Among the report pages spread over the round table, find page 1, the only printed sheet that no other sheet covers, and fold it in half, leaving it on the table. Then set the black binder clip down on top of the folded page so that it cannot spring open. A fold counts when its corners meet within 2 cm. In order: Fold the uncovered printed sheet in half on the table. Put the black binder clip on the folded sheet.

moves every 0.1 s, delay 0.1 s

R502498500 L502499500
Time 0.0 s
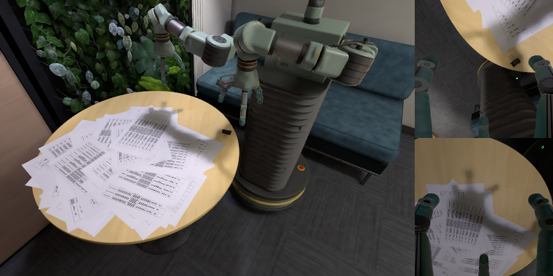C544 R449634498500600500584500445142t500418647i571541647m429541647e504589457 L525622418500600500416500555142t500582647i571459647m429459647e593574402

R500498500500498500500 L497498500501499503500
R499497499500496500500 L489498501501497507500
R496497497501493500500 L477498501502495512500
R494496495501490499500 L467498501503493516500
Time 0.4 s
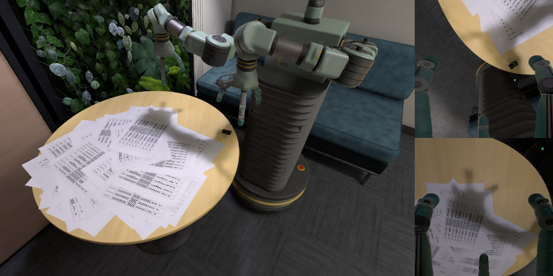C544 R448633497500600500586500448142t500418647i571541647m429541647e503588457 L521622418494600501415494552142t500582647i571459647m429459647e592576402

R493496495502488499500 L459498501505492519500
R492495494502487499500 L456497501505491520500
R492495494501487499500 L456497501505491521500
R492495494501486499500 L456497501504491521500
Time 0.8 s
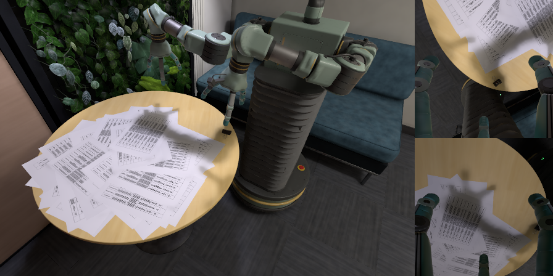C544 R445632495502600503592499461142t500418647i571541647m429541647e503586458 L506622418472596505414473543142t500582647i571459647m429459647e589583402

R493495494501486499500 L456498501504491522500
R493496494502487499500 L455498501504491522500
R492496494502487499500 L455498501505491521500e487532508
R492496494502487499500 L455498502505491521500e484534511
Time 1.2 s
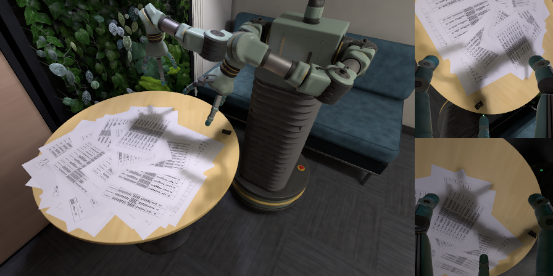C544 R442632493503600504597498475142t500418647i571541647m429541647e502585459 L492621418452587505418453534142t500582647i571459647m429459647e587590403

R492495495501487499500 L456498502505491521500
R492495495501487499500 L456498502504491522500
R493495494501487499500 L456498501504490522500
R493495493501487499500 L455498502504490521500
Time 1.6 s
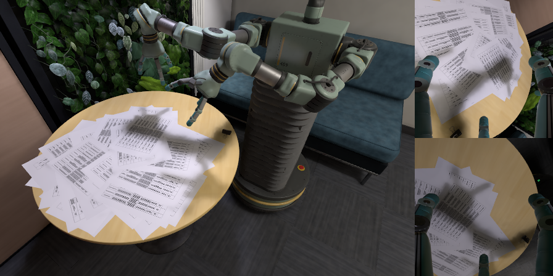C544 R439630491504600507600497492142t500418647i571541647m429541647e501583460 L473620419430571503431431521142t500582647i571459647m429459647e580603408

R492495493502486499500 L455498502505491521500e482523521
R492495494502487499500 L455499502504491521500e483516521
R492495495502487499500 L456499502504491522500e484511520
R493495495501487499500 L458498502504491522500e483511523
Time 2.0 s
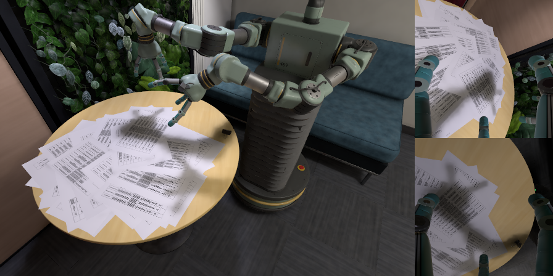C544 R436629489504599510600495507142t500418647i571541647m429541647e500581461 L457620419415552498448415510142t500582647i571459647m429459647e575609415

R494496495501488499500 L463498502504491522500e482513524
R495496496501489499500 L468499502505490521500e485515525
R497496497501492500500 L475499502504491520500e486516523
R498497498 L482499503503493517500e489516521
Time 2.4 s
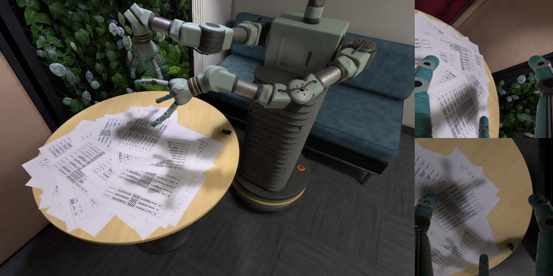C544 R433629488504599511598494519142t500418647i571541647m429541647e499580462 L445619419406533492466406501142t500582647i571459647m429459647e571612420

R499497499 L489499502502495512500
R500498499
R501498500
hold
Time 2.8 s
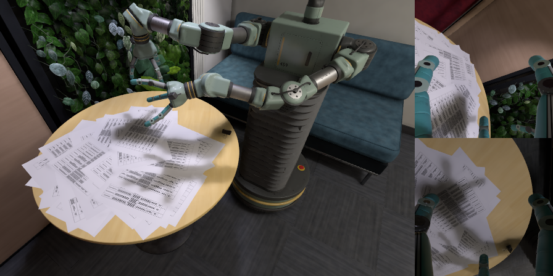C544 R432628487503599512597494521142t500418647i571541647m429541647e498580463 L441619419403522487479402497142t500582647i571459647m429459647e568616426

L503498501500500501500
hold
hold
hold
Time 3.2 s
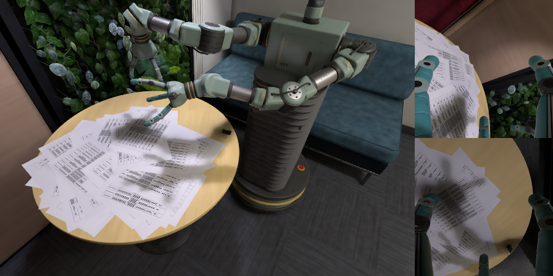C544 R432628487503599512598494521142t500418647i571541647m429541647e498580463 L441619419403521487480402497142t500582647i571459647m429459647e568617426

hold
R502498501 L503498501
R503497501 L505497502
hold
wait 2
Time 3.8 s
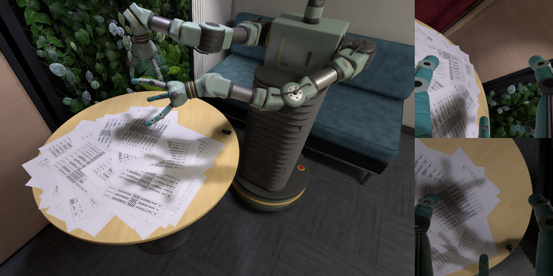C544 R433628487503599512598494521142t500418647i571541647m429541647e499579463 L441619420403521487480402497142t500582647i571459647m429459647e569617425

hold
R502498500 L502498501t500497499i498501499m493496496
Lt500492502i491505503m488493493
Lt500472507i481511505
Lt500472507i481511505
